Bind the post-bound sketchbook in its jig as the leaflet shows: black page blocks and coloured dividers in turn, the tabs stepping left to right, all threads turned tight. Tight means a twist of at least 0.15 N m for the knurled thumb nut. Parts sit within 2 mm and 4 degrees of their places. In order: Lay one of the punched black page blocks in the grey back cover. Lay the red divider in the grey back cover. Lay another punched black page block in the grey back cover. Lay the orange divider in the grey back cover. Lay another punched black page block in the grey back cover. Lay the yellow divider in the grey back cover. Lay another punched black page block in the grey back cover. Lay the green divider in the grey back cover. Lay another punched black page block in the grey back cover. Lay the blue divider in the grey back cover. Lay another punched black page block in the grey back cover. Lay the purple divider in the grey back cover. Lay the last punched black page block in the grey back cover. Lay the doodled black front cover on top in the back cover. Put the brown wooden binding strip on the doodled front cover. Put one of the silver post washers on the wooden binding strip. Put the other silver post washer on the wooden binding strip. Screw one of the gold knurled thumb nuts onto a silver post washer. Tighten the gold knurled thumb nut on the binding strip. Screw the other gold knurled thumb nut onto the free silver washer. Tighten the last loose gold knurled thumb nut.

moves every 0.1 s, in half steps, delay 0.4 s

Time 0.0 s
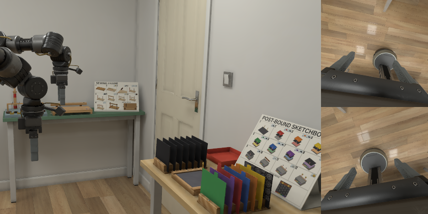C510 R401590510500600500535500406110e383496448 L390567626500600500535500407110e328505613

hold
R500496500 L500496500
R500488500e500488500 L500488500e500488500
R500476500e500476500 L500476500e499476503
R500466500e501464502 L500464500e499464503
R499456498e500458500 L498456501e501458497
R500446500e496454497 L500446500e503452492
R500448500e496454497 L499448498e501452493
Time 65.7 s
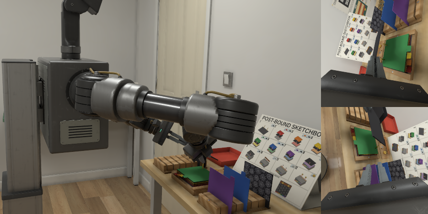C510 R545599540529569567573439531019e542540433 L531600589590539484458589482003e442585665

R560506472484500536500 L499534494509498481500
R560504472484500536500 L498524496504500485500
R558504473486500535500 L497514499502500490500
R556504474487500533500 L498508501
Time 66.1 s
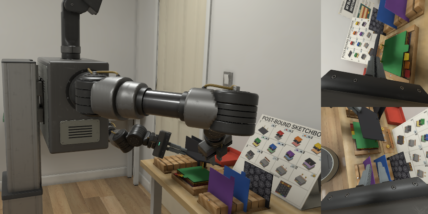C510 R553600537517577561582454535019e542535433 L531608586595527486472595488003e431606651

R545504479489500527500e518476558
R533502485490500520500e516478548
R520498491494500511500e508490536
hold
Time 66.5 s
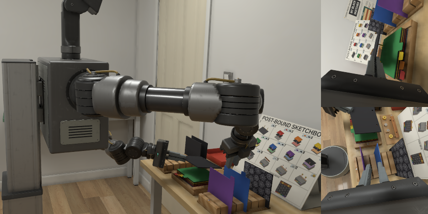C510 R566601530496585552590481538019e544532439 L531615585598515487484599493003e427611646

hold
hold
hold
hold
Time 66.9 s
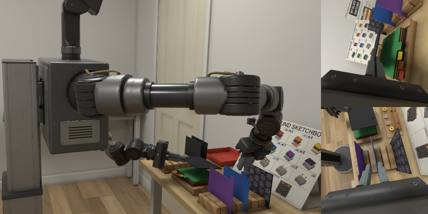C510 R575602526479586546592501539019e548529449 L531616585598514488485599494003e427612645

hold
hold
L499498498499504498500
R500500500 L496498497499508498500
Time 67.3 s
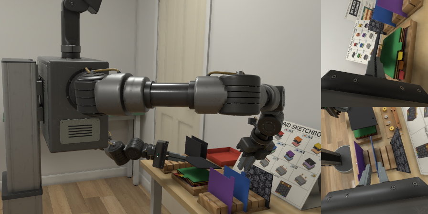C510 R575602526479586546592502539019e548528449 L531616585598514488485599494003e427611645

L495498498499510498500e504488527
L495498498499510498500
hold
hold
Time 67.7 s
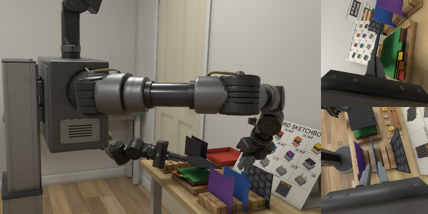C510 R575602526479586546592501539019e548528449 L531615585598513486486599494003e427611646

hold
hold
hold
hold
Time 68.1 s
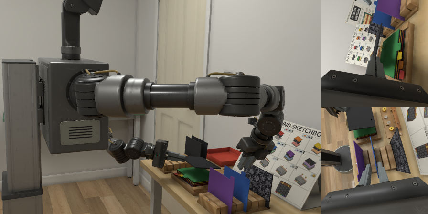C510 R575602526479586546592501539019e548529449 L530615585597513481486599494003e427608650

hold
R498516501 L498502501
R498532501 L498504501501502497500
R497548499498500501500 L498510501
R499550498 L500516500
R500538500 L500522500
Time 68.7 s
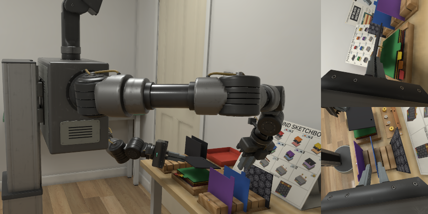C510 R575602526479586546592501539019e548529449 L530615584597513481486599494003e427608650

R500520500500500500480 L500528500
L498530501
L500528500499500503500
L500520500
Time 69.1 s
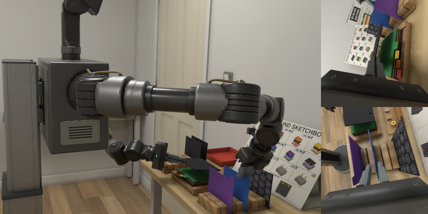C510 R575612526479587545592502539019e548534450 L530618585597512480487599494003e426609650

hold
hold
hold
hold
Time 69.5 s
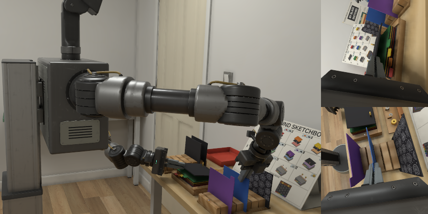C510 R575613526479587545592502539002e548535451 L530624585597512480486599494003e425610649

R500482500 L500500500500500500510
R500462500 L500500500500500500507
R500434500e498458492
R498412501
R498398501
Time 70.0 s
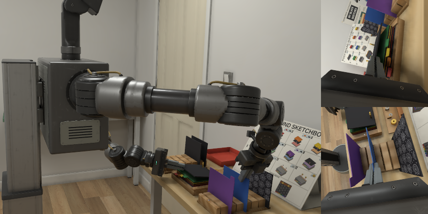C510 R575613526479587545592502539001e548535451 L530624585597513480486599494003e425610649

R497396504502498499500
R492410511504500494500
R481430520505500487500 L497500499
R466460531508500479500 L488498499
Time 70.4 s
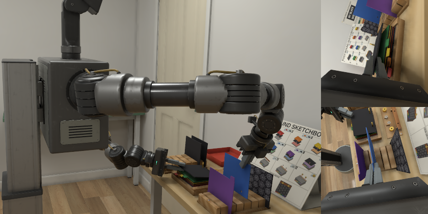C510 R575598526479587545592502539001e548528449 L530624585597513480486599494010e425610649

R457482540512500470500e487504462 L477498498500500500510
R449500546515500466500e488512466 L464496499499500503500
R447504551517500466500 L456492501498500505500
R447506551517500466500 L459482512496500511500
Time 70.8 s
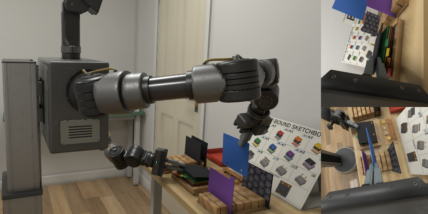C510 R572581529485587547592494539001e546519447 L530624585597513480486599494010e425610649

R449510552516498464500 L469472523493498519500
R449512552516498464500 L480458534489498527500e510446559
R449514552514500465500 L489450538487500533500
R455516550515500466500 L493448541488500535500
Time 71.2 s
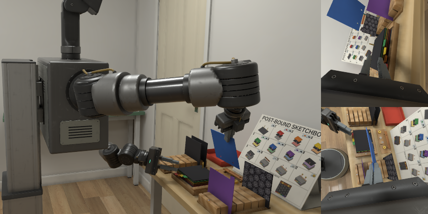C510 R563580538503583555588472538001e544521440 L523623584597515480484598494020e420610650

R459518548514500469500 L493450541488500535500
R464520541514500469500 L492452539488500532500
R469526537512500470500 L491456537488500532500
R473530532513500472500 L491462537490498531500
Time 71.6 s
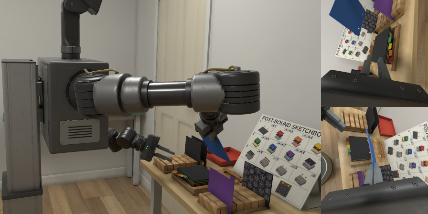C510 R551583550526572565575443533001e546526444 L518614591592533478464592485020e421600661

R481530525511500477500e498592510 L498470538493498528500
R486530518510500480500e482612486 L503480534494498525500
R489530519510500480500e463644469 L506484531493500523500
R488532517509500481500e439674465 L508488532492500521500
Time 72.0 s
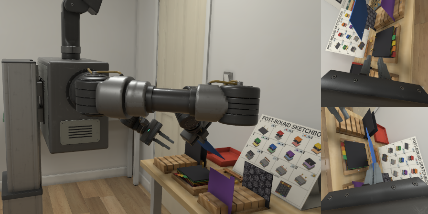C510 R544588559540558571561425527001e549535453 L516604599583550475445581477020e431571678

R493528512507500481500 L513494532494500520500
R496528511508500483500 L515498533495498518500
R501526511509500482500 L517500532495498518500e506466499
R501528511509500481500 L518500534493500519500e503470501
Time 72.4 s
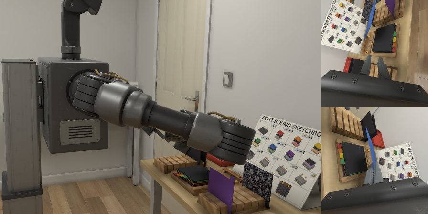C510 R541595563548546575549415521001e546558453 L517600606574561473433569473020e436548682

R500538513511502477500e434576505 L527502547491500524500e506470499
R498548519515502471500e389602517 L538506562488498532500e515470495
R499550516512502470500 L545508572488498535500
R498546505510504475500 L546508574487498537500
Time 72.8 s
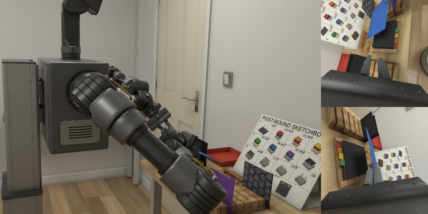C510 R539601566552537577539410517001e528592449 L520599613566569471425559469020e437540683

R500526500509502481500 L545504572487498537500
R497522499506500489500 L544506570487500537500
R500512500504500494500 L544504570488500536500
R500506500503500496500 L540504565489498534500
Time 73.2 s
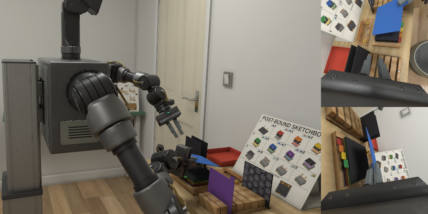C510 R538611569558522579522403510001e508611451 L528601626550579465415538464020e440534682

L532500549492498526500
L522502534495498518500
L511500519
hold
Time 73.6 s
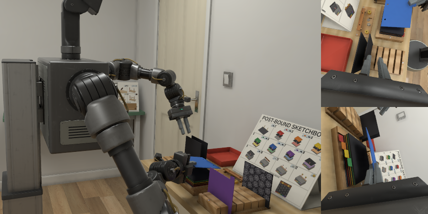C510 R538615569559514579515401507001e503615451 L536602639530585457408513462020e453530675

L499500503500500500500
hold
R500500500
hold
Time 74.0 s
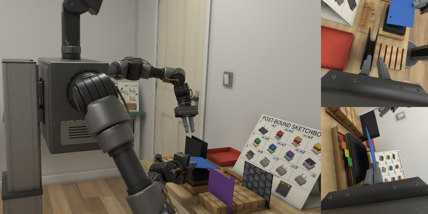C510 R538615569559514579514401506001e502615451 L541602647518587453408498461020e466527665

hold
hold
R498502501 L500516500
R498504501502500499500 L500532500
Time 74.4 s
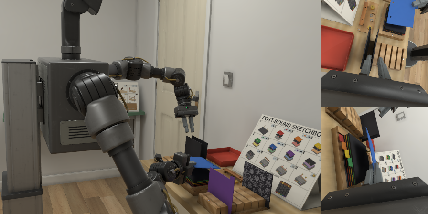C510 R538615569559514579514401506001e502615451 L541602648518587453408498461020e467527664

R497510499 L500546500
R499514498501500497500 L499550498
R500522500 L497538499
R500528500500500500500 L500518500500500500480
R499528498499500503500 L500506500
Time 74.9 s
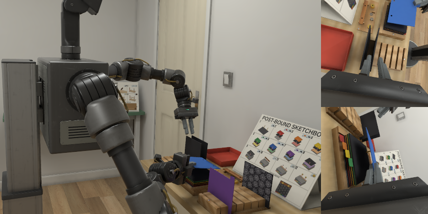C510 R538616569559513579514401506001e502615451 L541605648518587453408498461020e467529664

R499526498499500503500
R500516500
hold
hold
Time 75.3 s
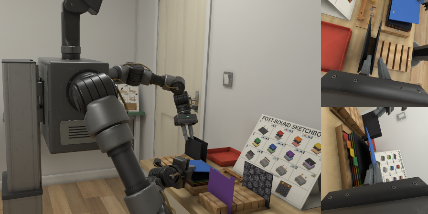C510 R538620569559512579513401506001e500616451 L541613648518586453408498461020e468534664

hold
hold
R500500500500500500510 L500482500
R500500500500500500508 L500462500
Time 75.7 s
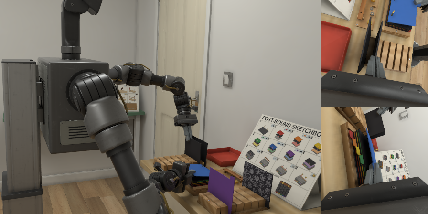C510 R538624569559513579514401506001e499616450 L541613647518587453408498461003e468535664

L500432500
L500412500
L500396500e492430497
L500396496502500499500
L499410483504500494500
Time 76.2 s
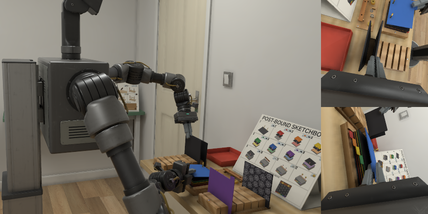C510 R538624569559514579514401506008e500616451 L541608648518587453408498460003e467532664

R497500499 L494432469505500487500
R490500493 L490460451508502479500
R482498486500500500511 L488484437511502471500
R476496476499500503500 L488498426512500465500
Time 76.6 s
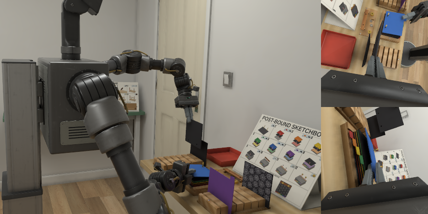C510 R538624569559513579514401506008e500616451 L541587647519587455408500460003e465519664

R471492467498500505500 L488502422513500463500
R477484460495502513500 L489506419513500463500e472520520
R489472459491500519500 L489510421514500465500
R503460459489498527500e551454463 L490512423514500465500
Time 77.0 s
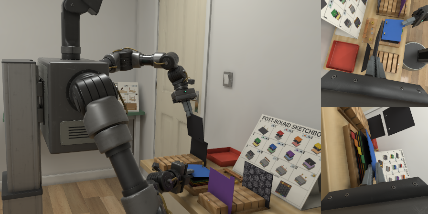C510 R535624567559514579515401506008e498617449 L539580636534586461409518462003e455517672

R514452460487500533500e581430462 L490516423514502465500
R516452464488500532500 L492516431512502468500
R514456469489498527500 L493516443511500473500
R511460473488498526500 L494516450510500473500
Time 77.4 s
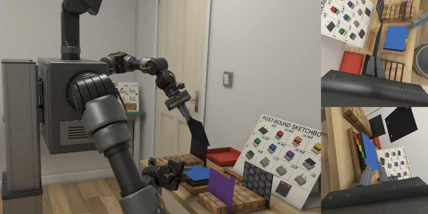C510 R531620560558522579523403510019e498614442 L537581622553579469417542464003e449522676

R511464473490500525500 L496518453510500475500
R512468470490500525500e598338498 L496522462509500478500
R512470470489500523500e580344511 L494524463509502478500
R516476468487500524500e560362514 L493530466509502476500
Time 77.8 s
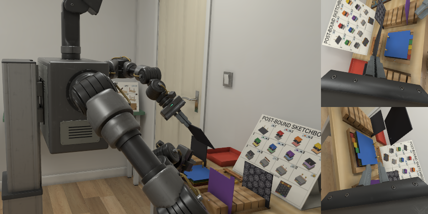C510 R534609552549542576545413519019e516597435 L535585606572566477431566470003e452528675

R519480469488500526500e537380509 L492536468509500476500
R520484468488500526500 L491538471509500476500
R520490473487500524500 L492538473509500476500
R520496477489500523500 L494536478508500479500
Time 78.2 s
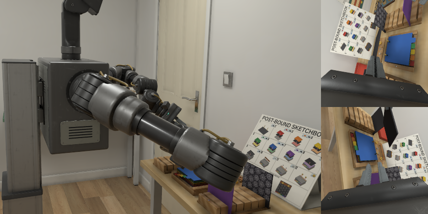C510 R536603547543553573557421523019e536567433 L535589598581556480441577475003e457537673

R519500480490500520500 L495534485508500479500
R520502477490500520500 L497534484509500476500
R528504471489500527500 L498544481511498473500
R537506465487500533500 L498550481512498470500e456612426
